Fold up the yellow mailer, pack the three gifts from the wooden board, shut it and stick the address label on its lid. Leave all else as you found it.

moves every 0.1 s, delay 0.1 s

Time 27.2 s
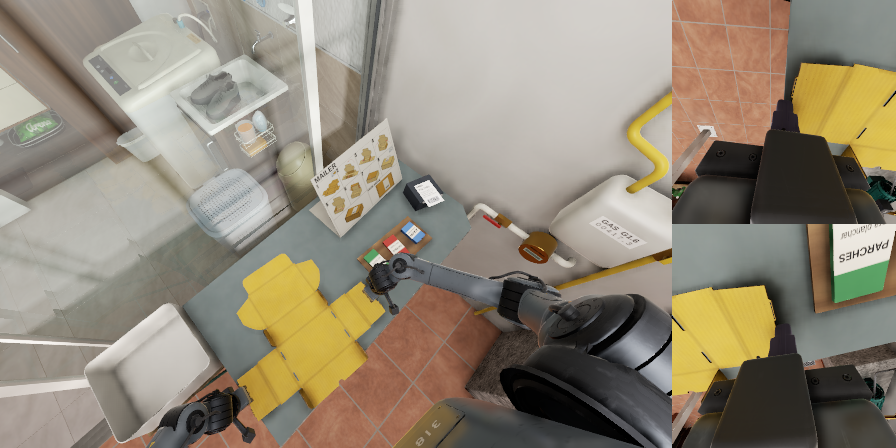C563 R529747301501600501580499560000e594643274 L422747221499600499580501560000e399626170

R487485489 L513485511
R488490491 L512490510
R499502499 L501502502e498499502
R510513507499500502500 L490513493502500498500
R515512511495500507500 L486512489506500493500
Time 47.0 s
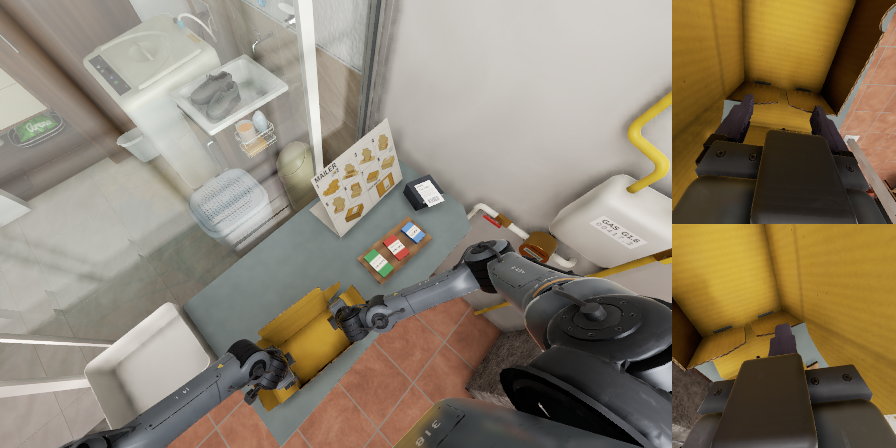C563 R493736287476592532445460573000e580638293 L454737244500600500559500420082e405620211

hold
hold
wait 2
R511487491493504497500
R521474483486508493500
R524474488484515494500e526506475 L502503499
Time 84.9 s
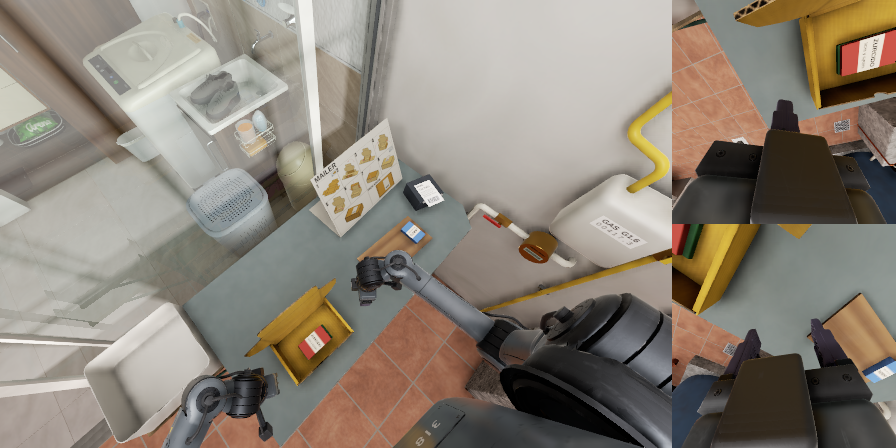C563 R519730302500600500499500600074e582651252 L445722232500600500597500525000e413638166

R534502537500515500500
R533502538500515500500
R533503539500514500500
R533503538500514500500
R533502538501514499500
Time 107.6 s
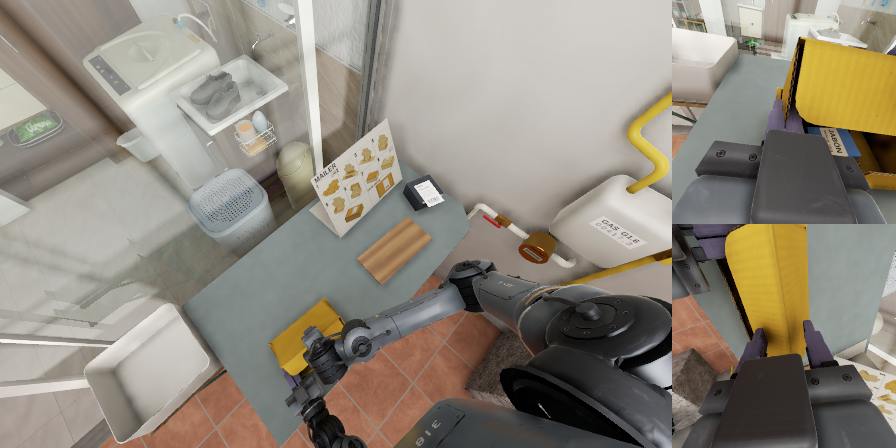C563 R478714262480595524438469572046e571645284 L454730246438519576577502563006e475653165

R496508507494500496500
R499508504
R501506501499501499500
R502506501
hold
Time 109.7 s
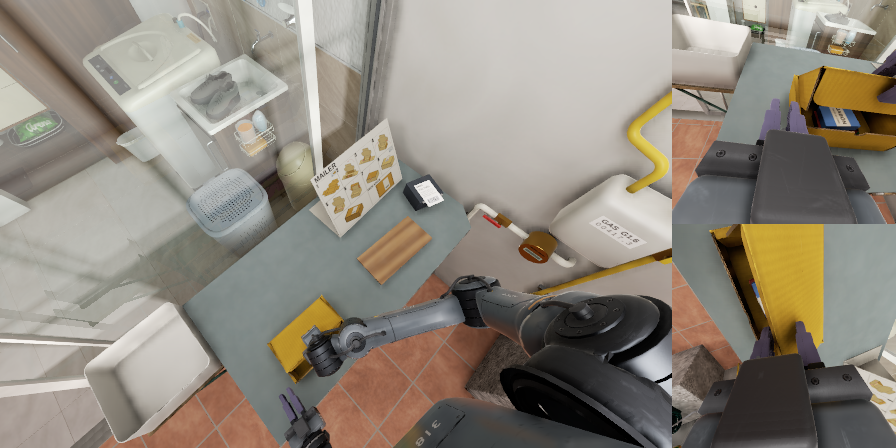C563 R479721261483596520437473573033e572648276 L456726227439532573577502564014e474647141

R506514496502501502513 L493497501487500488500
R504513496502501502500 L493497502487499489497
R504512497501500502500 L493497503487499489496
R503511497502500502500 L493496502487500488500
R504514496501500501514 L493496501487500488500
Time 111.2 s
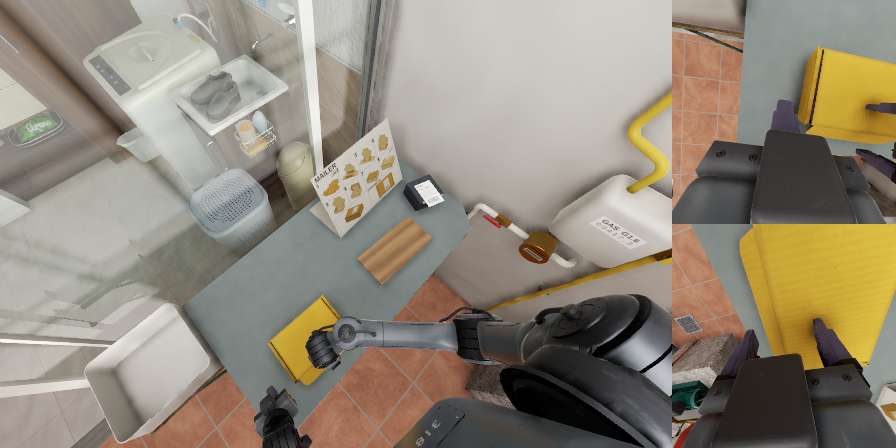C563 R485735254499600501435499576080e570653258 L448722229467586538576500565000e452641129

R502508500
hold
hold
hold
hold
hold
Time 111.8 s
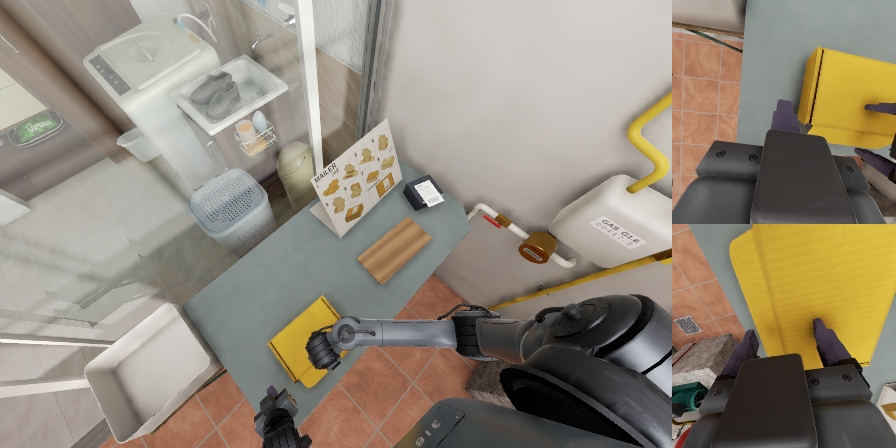C563 R485735254498600501435498576080e569652260 L448722229467586538576500565000e452641129

L501500499
hold
hold
R502506500
R502499500
R502491500
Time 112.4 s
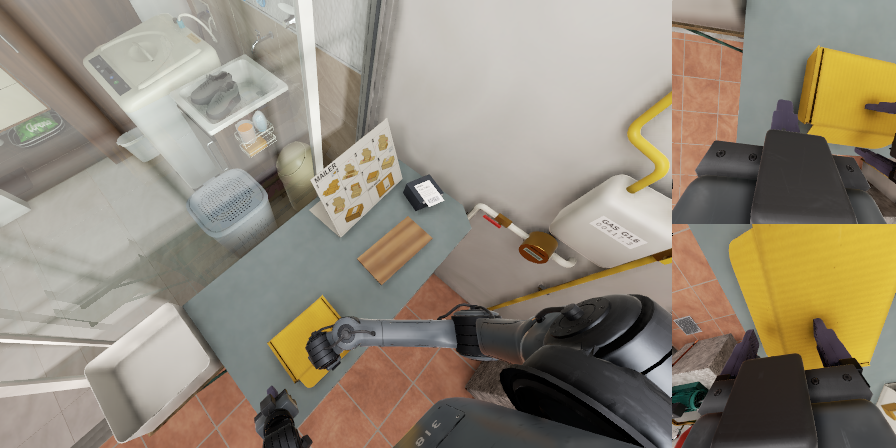C563 R485735254499600501435498576080e570652260 L448722229467586538576500565000e452641129

R500484500
R498481500
R499481499
R500482500
R500489500
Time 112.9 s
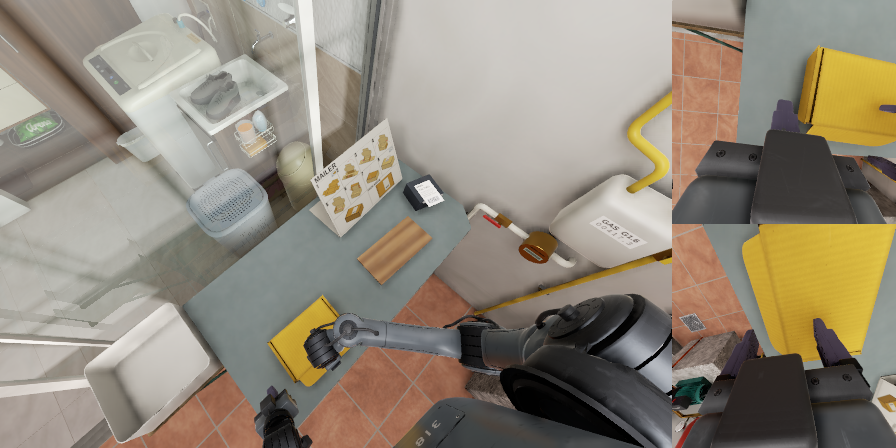C563 R485726254500600500435500576080e571653254 L448722229467586538576500565000e452641129

hold
hold
hold
R517501507495500506493 L500507502509499501527
R535502513489500512487 L500514503518498503540
R545503515487500514500 L504517501521498504540
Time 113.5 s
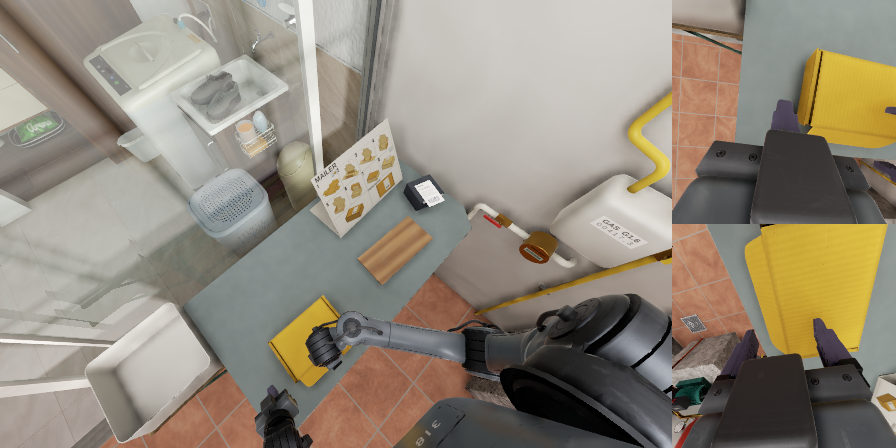C563 R488724256496600497435500576080e575653250 L447723229466584543575497566000e452641129

R541503516488500515479 L502515501522497504540
R539508516487500515500 L501514502522497504540
R536515513486500516493 L502513502520498503540
R525527508486500516500 L501508501513499502540
R514537504486500516493 L500502500504500501528
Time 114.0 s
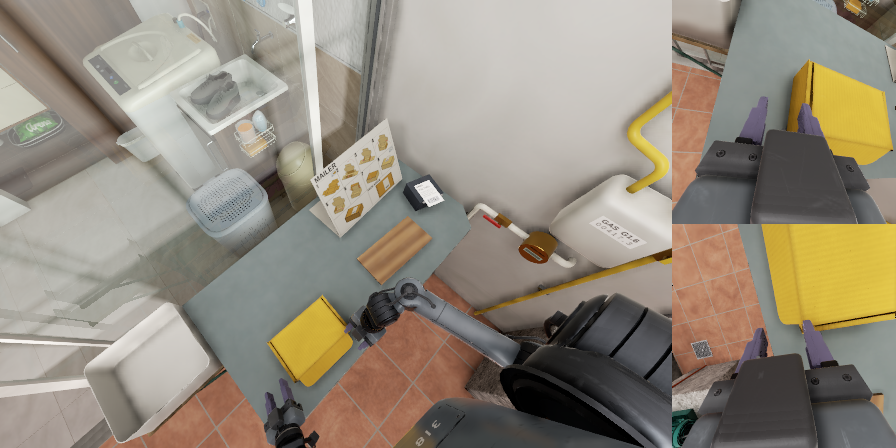C563 R510729263468591472435500576052e594647242 L449731230459559570573476564052e457641129

R506540501487500516500
R503539499488500514500e480506533 L499500500
R503526500492500509500e485504528 L500501500500500500500
Re495501512
R502502499 L500500499
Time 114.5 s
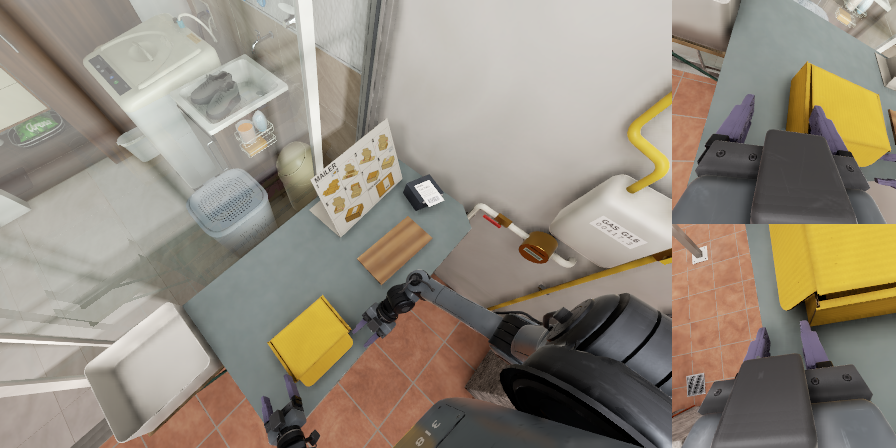C563 R515747264447572454435500576045e588649256 L449732230458556572573474563080e458642130

R500501499
hold
hold
R494501495 L500506500
R489501490 L500512500
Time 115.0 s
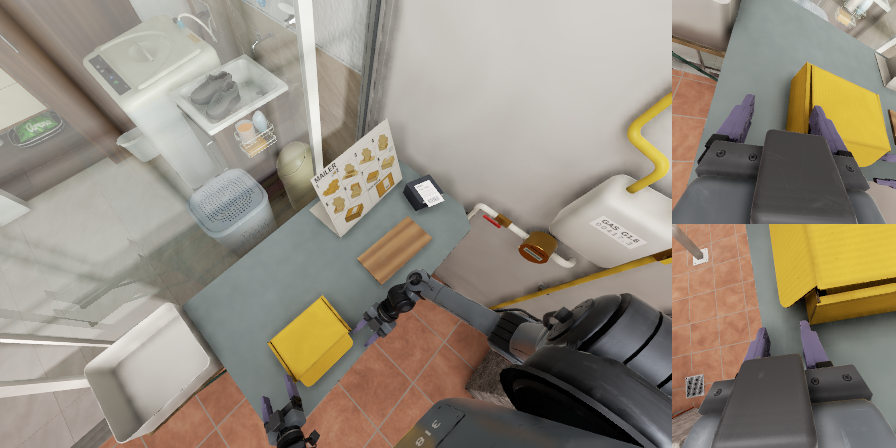C563 R515748264446571454435500576045e588649256 L449732230458556572573474563080e458642130

R487501489 L500511500
R489500491 L501507500
R493491494 L501504500
R498481497
R501477500 L500501500
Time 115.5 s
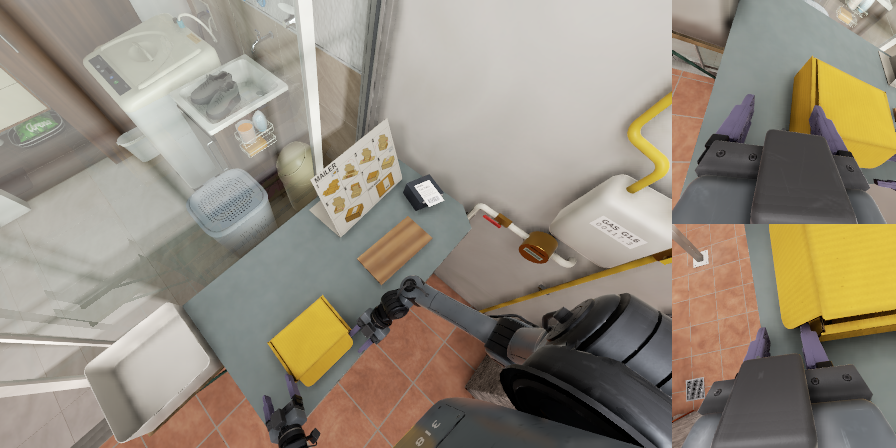C563 R510748260446571454435500576045e587650253 L449736230458555572573474563080e460643132

R500477501
R499477501
R499477502
R497477503
R496478504e503499497
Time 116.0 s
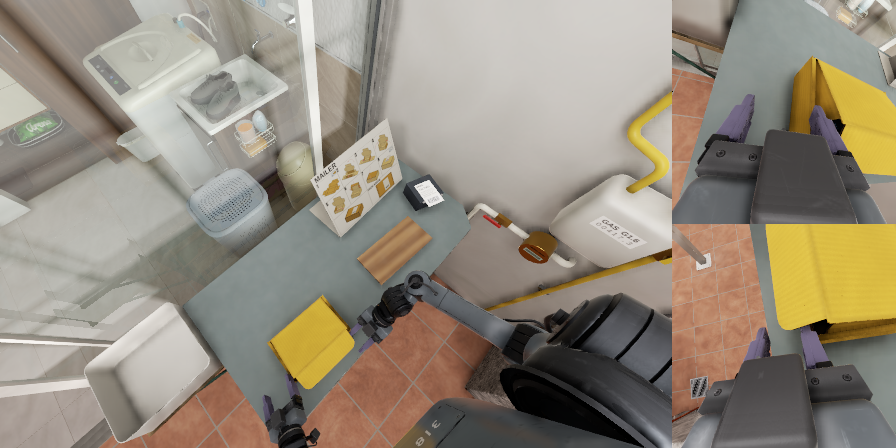C563 R509734260447571454435500576045e594647250 L449736230458555572573473563080e459643132

R495478505e502499499
R494479506e505497508
R493479507e508496515
R493479508e508495519
R492480509e507494521
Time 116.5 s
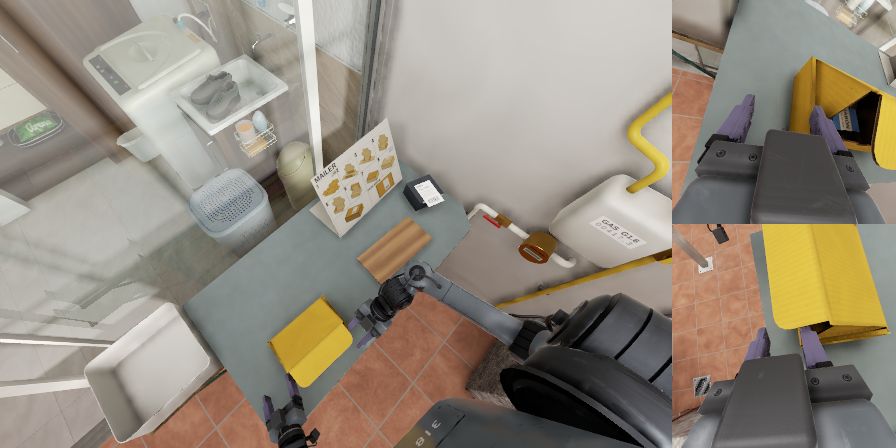C563 R506722263447571454435500576045e597646252 L449736230458555572573473563080e459643132

R492482509e505495520
R495489505e503497512
hold
R500500500
hold
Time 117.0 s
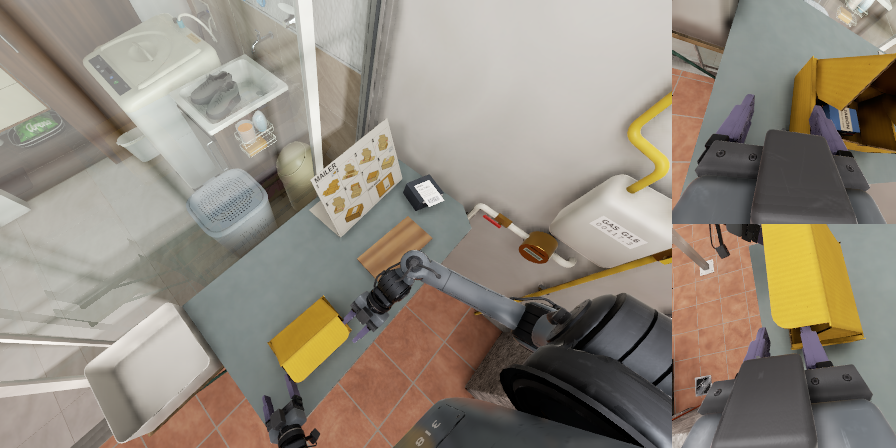C563 R503714266447571454435500576045e599644260 L449736230458555572573473563080e459643132

hold
L506491497501500506488
L511482495503500512473
L514484496505500515500
L513490500505499517460
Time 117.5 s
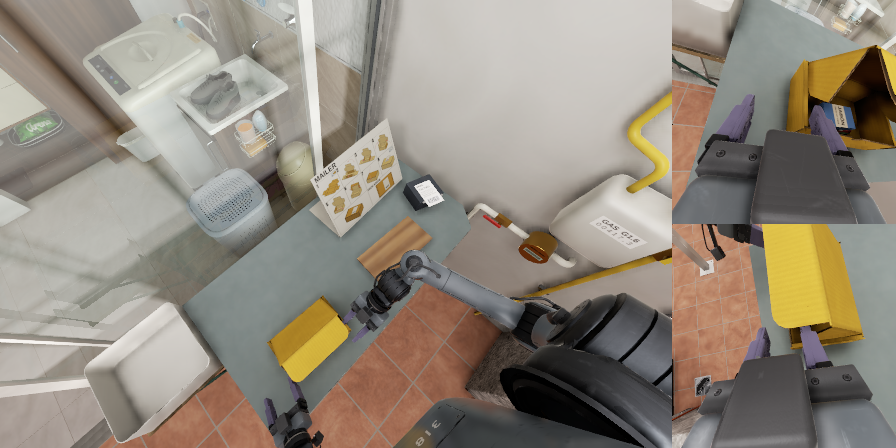C563 R503714266447571454435500576045e599644260 L452732229453548574576480562080e462643131

L515493506505499517461
L516494511506499517461
L515495516506499517500
L514497520505499516500
L501500522503499509500
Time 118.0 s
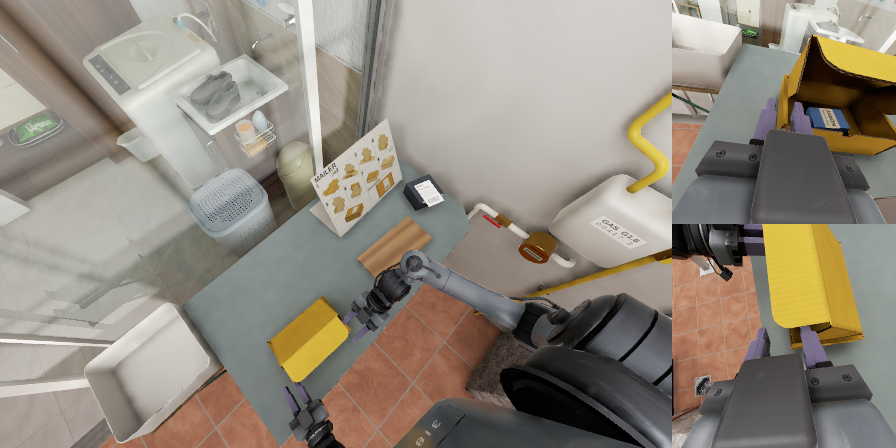C563 R503714266447571454435500576045e599644260 L460728234440522577579499562024e479647146

L487504524
L478506523500500501500
L481506523
L489503515
hold
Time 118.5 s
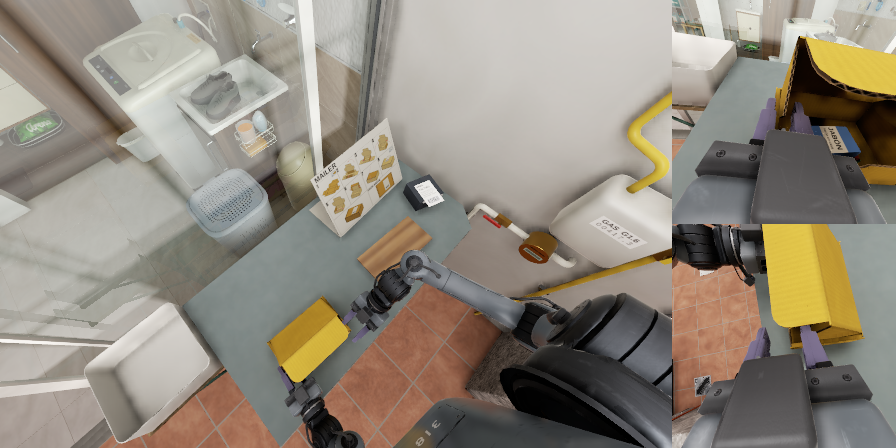C563 R503714266446571454435500576045e599644260 L454730246439517577578502562024e481651161

hold
L501500499499500499476
L500500500e496501501
L500501499500500500500e497501503
hold
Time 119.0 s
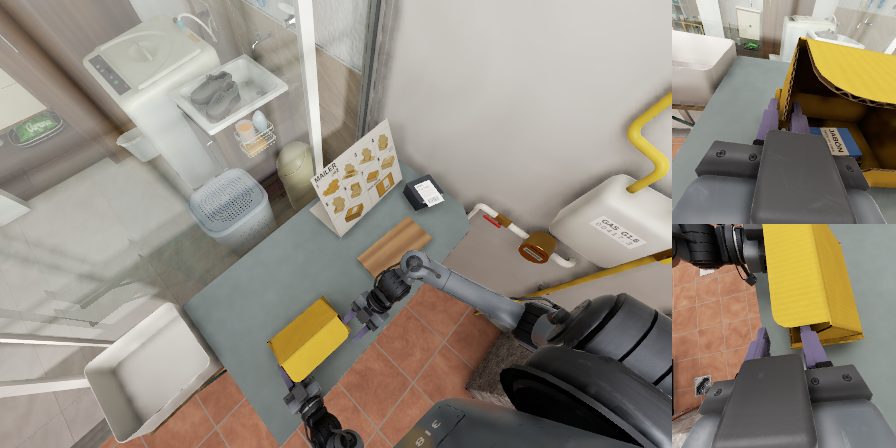C563 R503714266447571454435500576045e599644260 L453730247439518577579502562012e480651161

hold
hold
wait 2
R511496511503501498503
R519491520508503497506
R513483521513503495500
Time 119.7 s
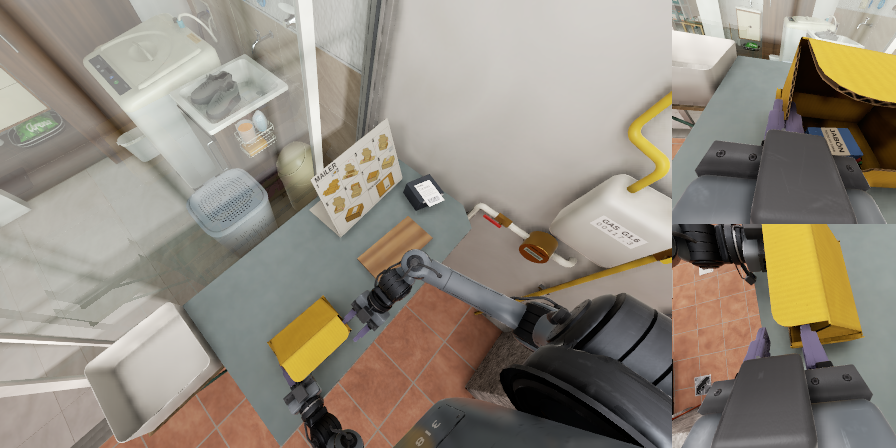C563 R505714268447572456435500576045e601643261 L453730247439518577578502562006e480651162

R500476516516503493510
R492473513517504492500 L498500500
R490475509518504492500
R485482503518503492500
R479489497517503492500
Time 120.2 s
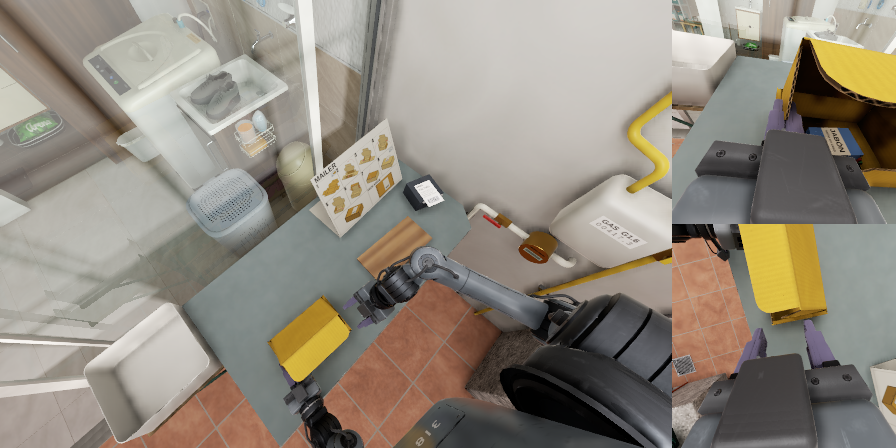C563 R506701277456588483439484578055e606640261 L453730247439518577579502562006e480651162

R476494492516503493500
R475497489515503494500
R476499486513503494500
R478502484510502495500
R480505484508501497500
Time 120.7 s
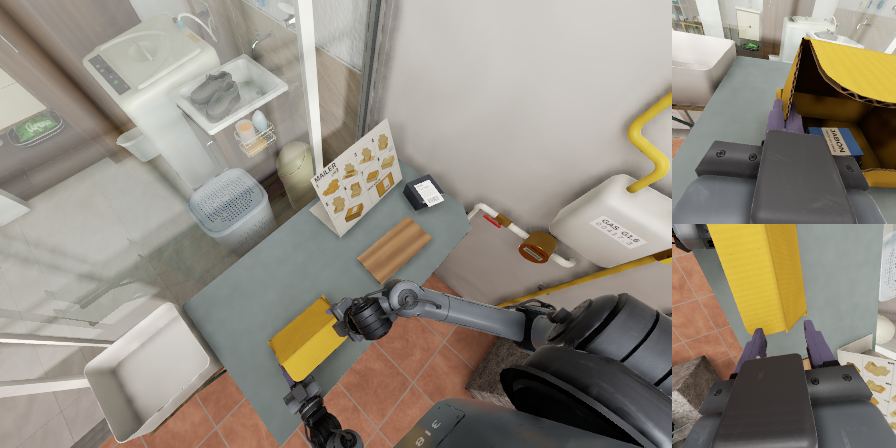C563 R493698272468594512441470575055e597644262 L453730247439518577578502562006e480651162

R479507482508502497500
R476508478508502496500
R475511477506501496503
R485516486502500496500
R495520496496499495510
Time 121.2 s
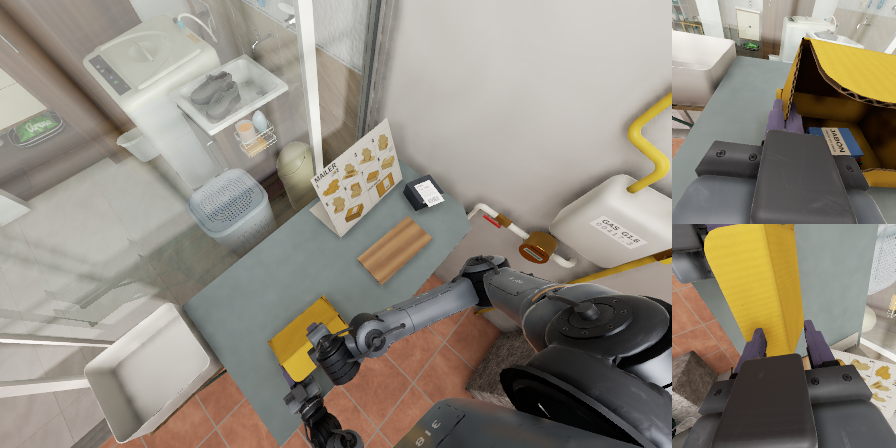C563 R480702262476593527441463572055e575643286 L453730247439518577579502562006e480651162

R498521500491499493500
R498519501489500491507
R498517503488500489500
R498515504487500489493
R498513504488500490500
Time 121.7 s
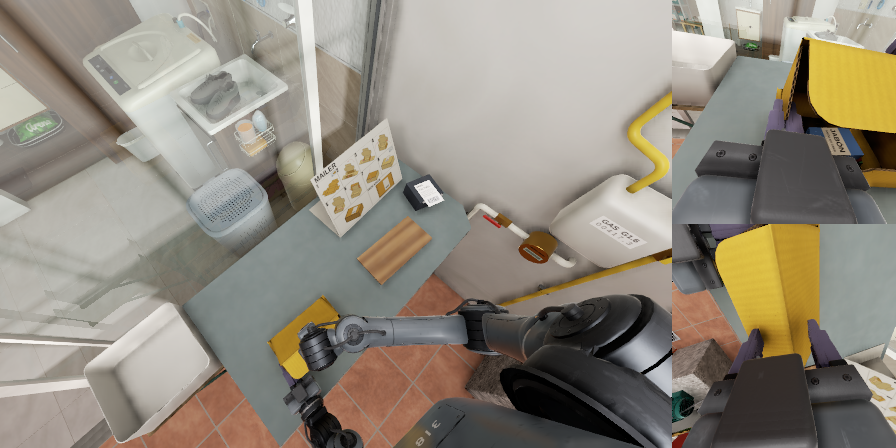C563 R478712262490599512436485576065e572652259 L453730247439517577578502562006e480651162

R498510505491500492487
R496507505500500499500
R498507504507500505490
R498506505507500506488
R498505504504501504500
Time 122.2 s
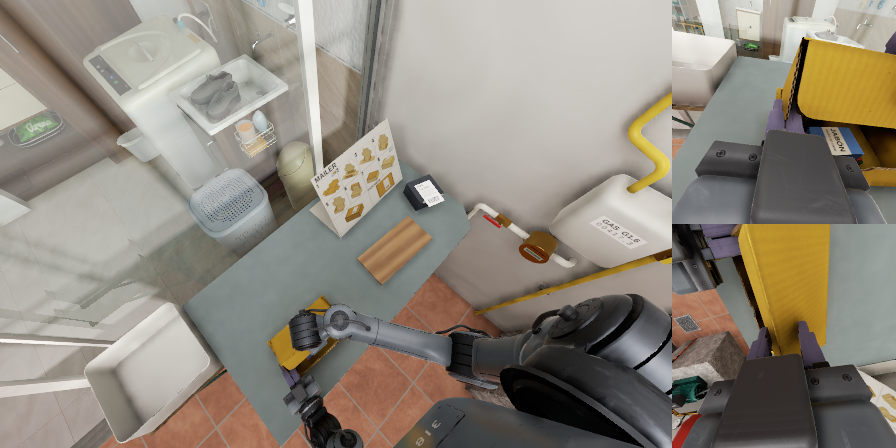C563 R476716264497600504436495576037e565654250 L453731247439517577578502562006e480651162

hold
hold
hold
L501499500500500500510
L501499500500500500508
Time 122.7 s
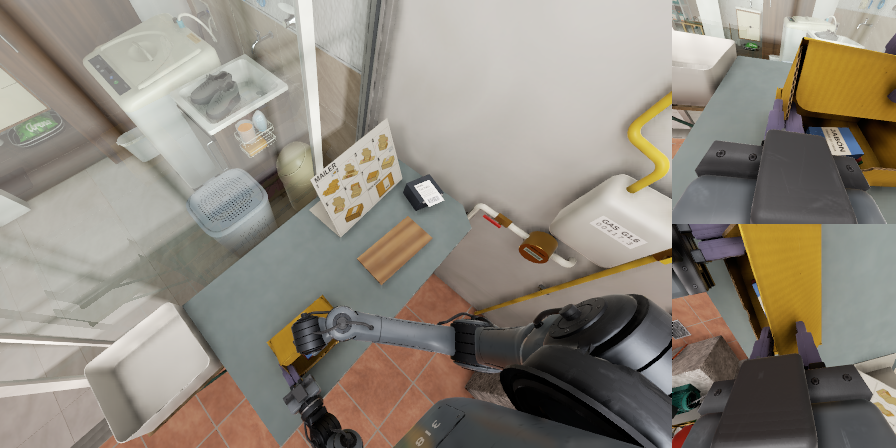C563 R475717265493600507436490576034e567653255 L453730247439518577578502562006e480651162

hold
hold
hold
L504499494
L512497485
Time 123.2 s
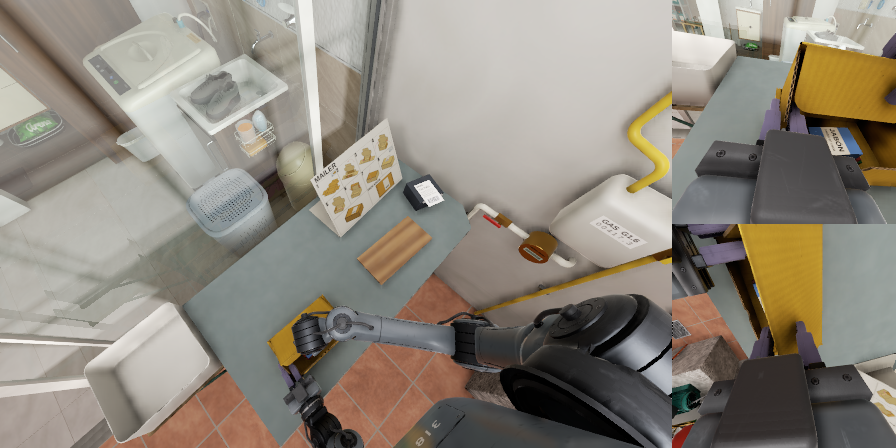C563 R475717265494600508436490576035e567653255 L453730247439517577578502562014e480651162

L517496479
L518495478
R501503499503500503500 L507495475499500499500
R502506496508500506500 L492496467497500497497
R504509494510500508500 L483496472493500495500
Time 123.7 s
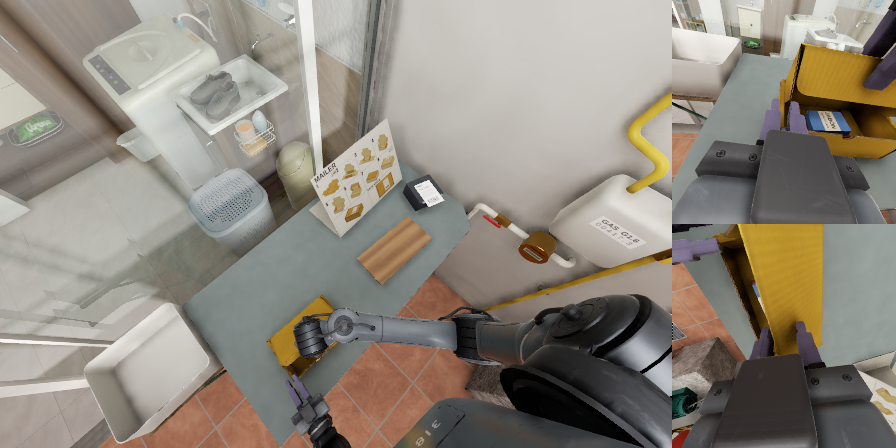C563 R476718265491599511437485576035e568653258 L459728234439520577578502562014e482649152

R504511494510499509500 L485496487490499491500
R505512495509499509500 L490496498488499489500
R505512495509500509500 L493497501487500488497
R505513494510500508500 L492497501486500488500
R505513495510500508500 L492497502486499488500e479494488
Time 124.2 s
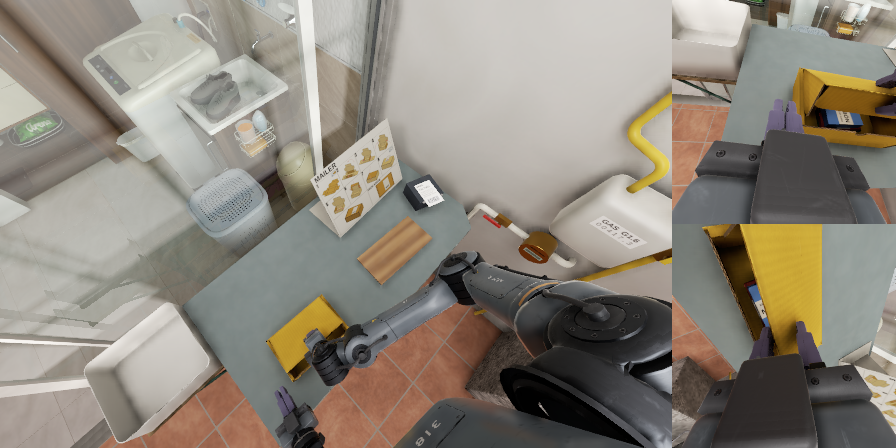C563 R478724262474592531442460571035e566643288 L452726229444547569578501563006e468644133

R505512496509499508500 L493496502487499489500
R504512497509499507500 L493496502487499489500
R503509498506500504500 L494497501487499488500
R501504499502500501500 L493496502487500488494
L494496502487500488500
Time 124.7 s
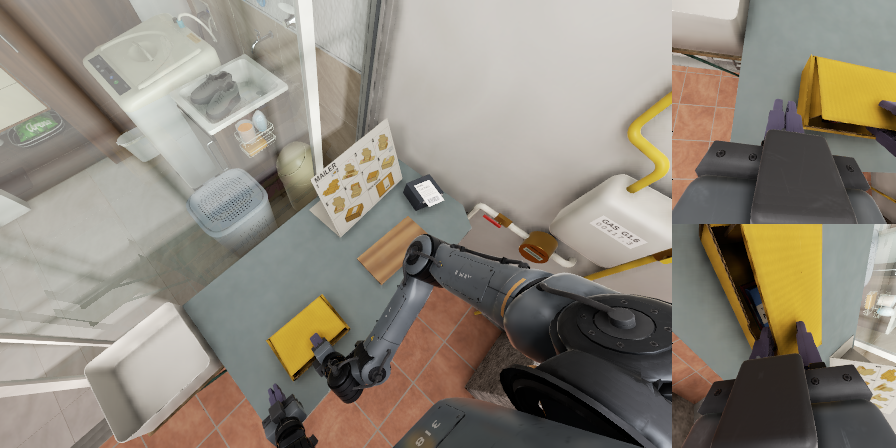C563 R479729261463582544448442563035e546637296 L449724230457574552577500564006e459641128

L494495502487499488500
L495496501490499492500
hold
L501501500499500499500
hold
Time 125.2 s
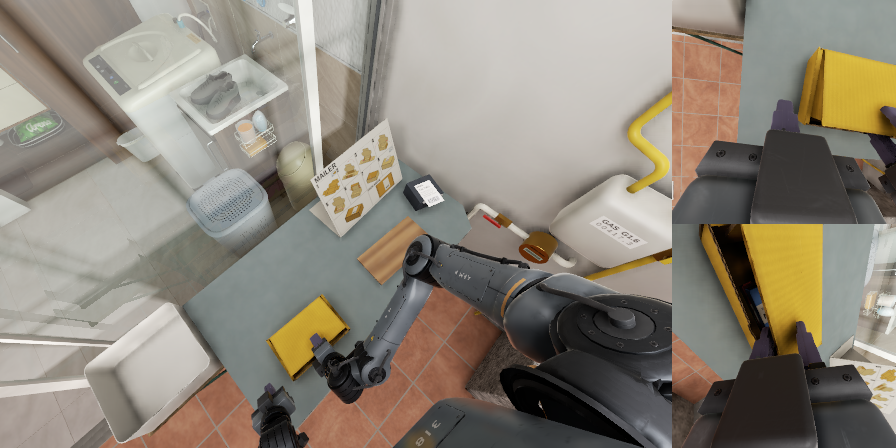C563 R479729261463582544448443563035e546637296 L446722230468586539577500564000e454641129

L500500500
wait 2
R501501499
R501502498498500498507
R502503496495500496500
R502503495492500494514
R503503495491501492500
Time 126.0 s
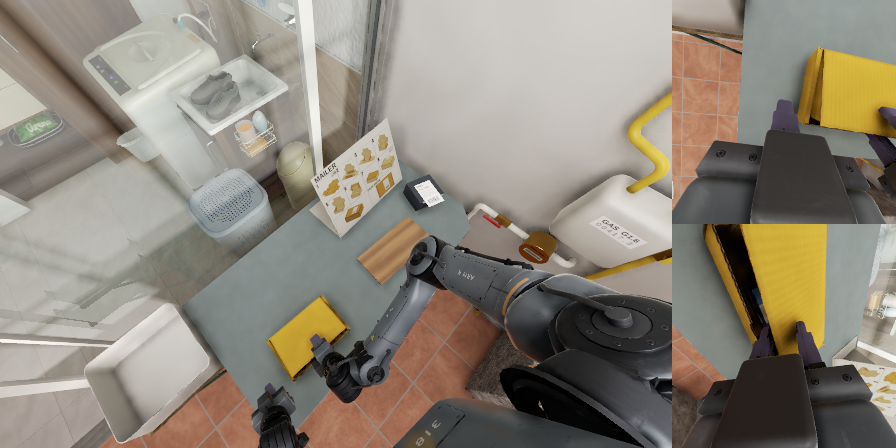C563 R480730260466584541446446565035e550638295 L446722230468587538577500564000e454641129

R504502496490500492520
R503500497490500492500
R503500498491500492512
R503501495490500491500
R504501494488500490506
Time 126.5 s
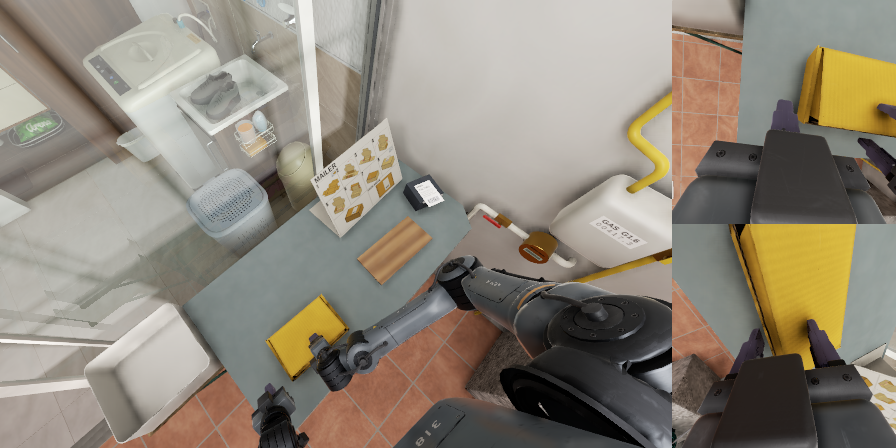C563 R481731257480595525440468573068e567645284 L446722230468587538577500564000e454641129

R505504494487500490500
R505507496488500490500
R504508498491500492500
R503509498494501494500
R502510499496501496500
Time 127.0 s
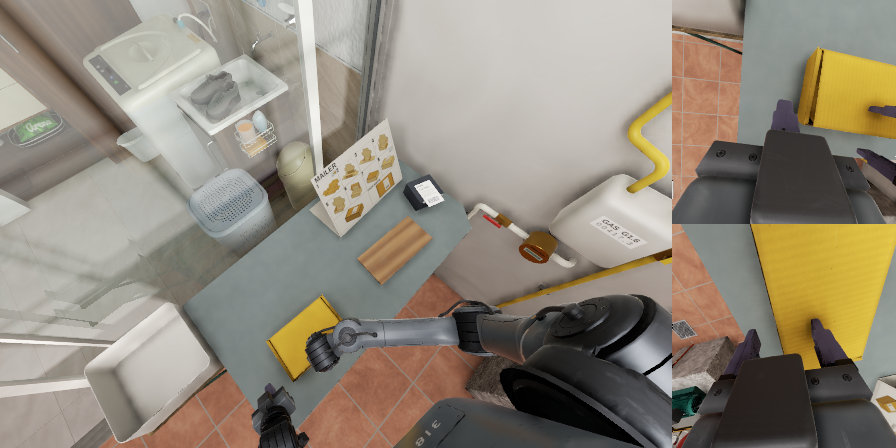C563 R483733255496600503436495577074e570652261 L446722230468587538576500564000e454641129

R501510500
R501507500
hold
R500502500
hold
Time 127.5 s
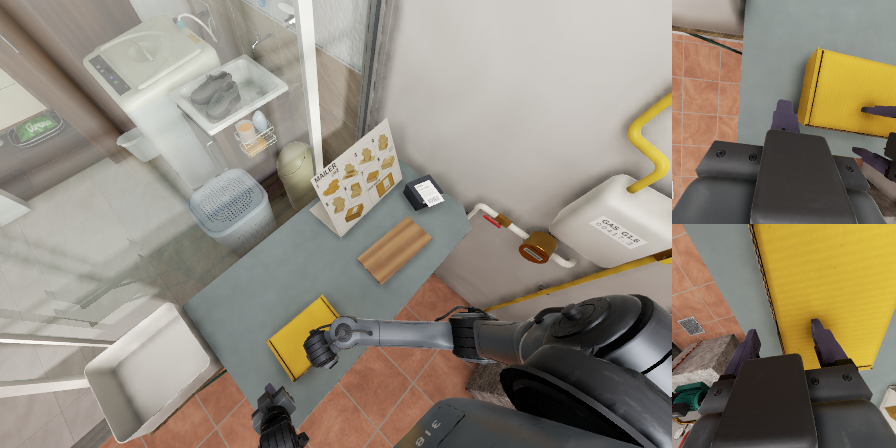C563 R484737255500600500436500577074e568653259 L446722230468587538576500564000e454641129

hold
R503484507500500500500 L500482500
R507467516502501501496 L500465500e494496494
R512470531504502502500 L500460500
R517481543506502503494 L499460500
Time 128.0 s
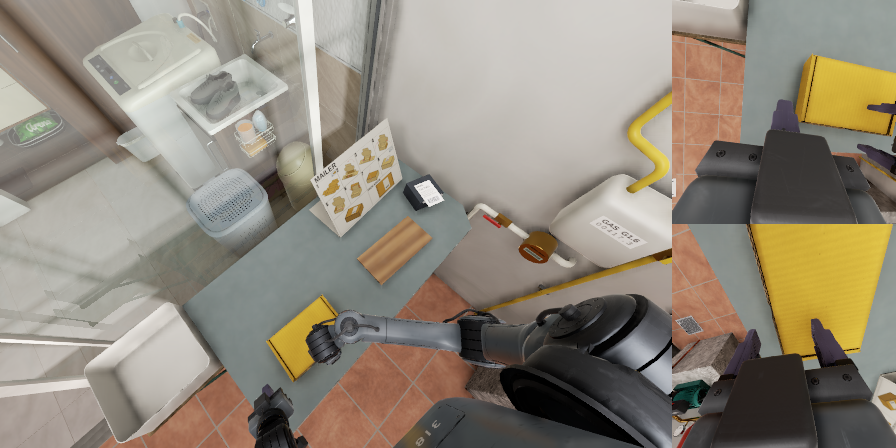C563 R486728259498600502437497578074e571653257 L446712230468587539577500564000e453640128

R520487549507502504500 L500460501
R520490549507502504497 L500463501
R520491549506502504500 L500477500
R521491548506502505497
R523491547507502505500
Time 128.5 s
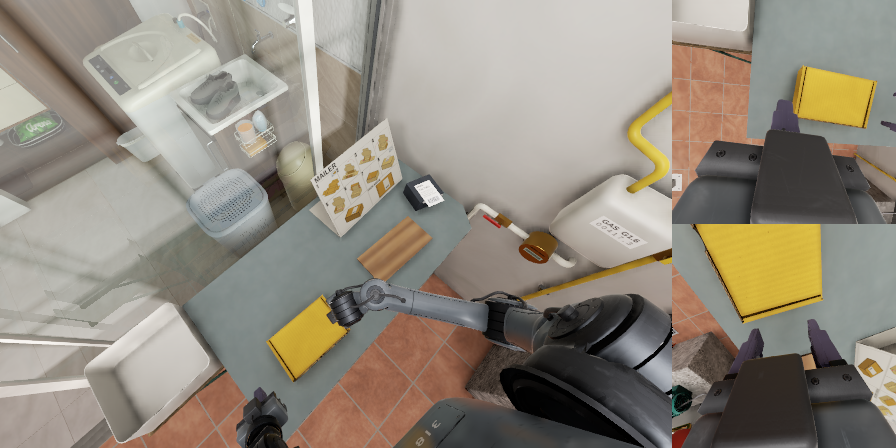C563 R498721286491599515441483579062e585648265 L446695230468587539577499564000e455641128

R525491547507502504500
R526490546507502504500
R527490543507502504495
R529490543507502505500 L500500500
R530490543507502505497
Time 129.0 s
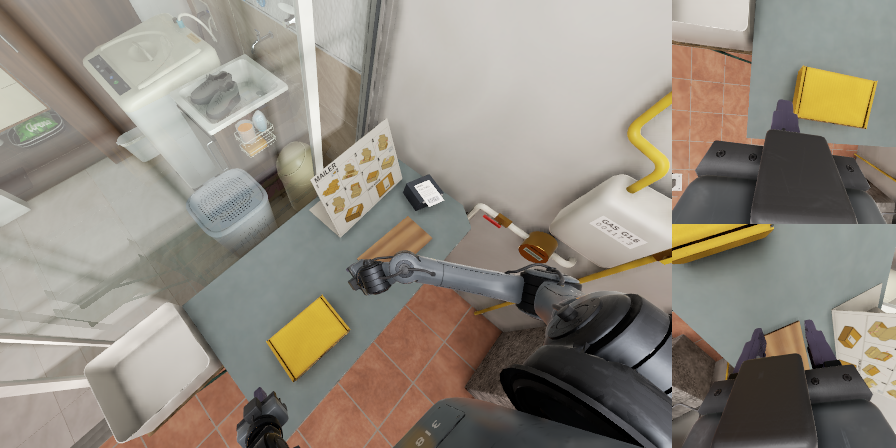C563 R512716311484595528446468578057e601637277 L446695230468587539577500564000e456641128

R531490542508502504500
R532491541507502504497
R533490540507502505500
R535490538507502505497
R536490537507502504500 L500500500
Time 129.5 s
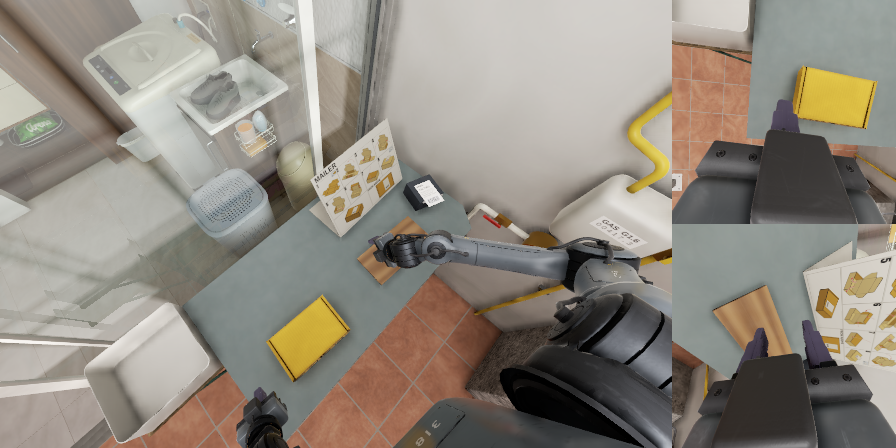C563 R530710334477588542452453574048e616621285 L446695230468587539577500564000e456641128

R537490536507502504500
R538490535508503505500
R540490533507503505495
R540490532507502504500
R541489532507502504497
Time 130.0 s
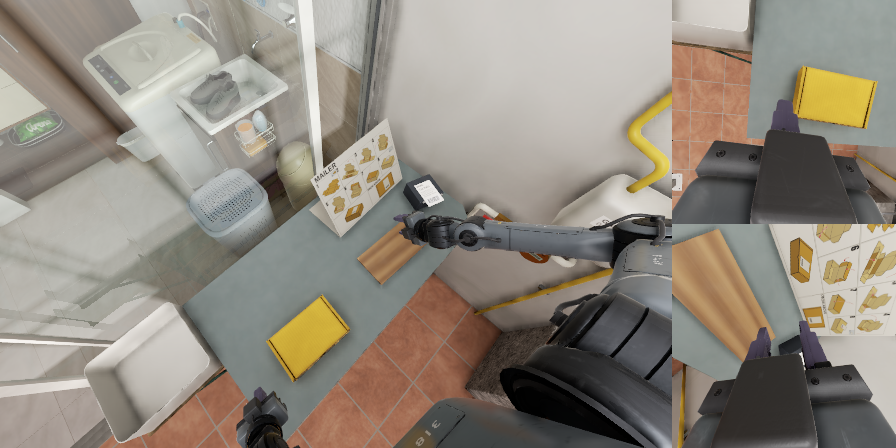C563 R550705352473580553460441570043e626604289 L446695230468587538577500564000e456641129

R542490530507502504500
R543490529507502504497
R544491526507502505500
R545490526507502505500
R545490525507502504500
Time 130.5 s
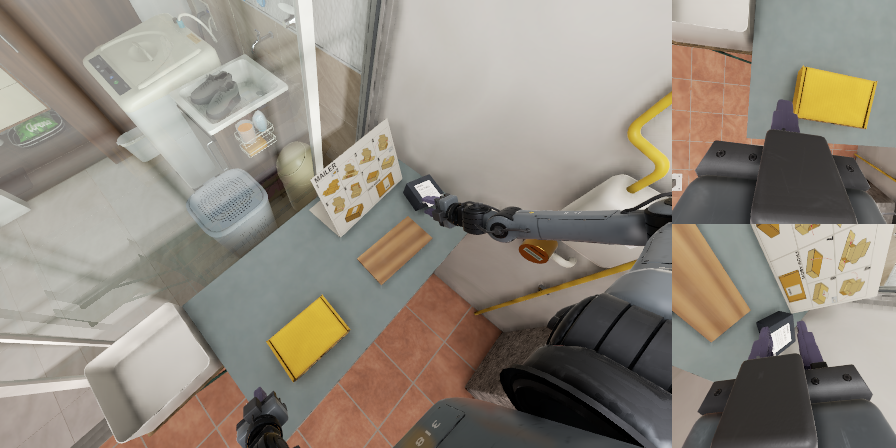C563 R576699369468569565468428561037e630591291 L446695230468587539577500564000e456641129

R545490524507503504495
R546490524507503504500
R543491523507502504500
R526495513
R508498504
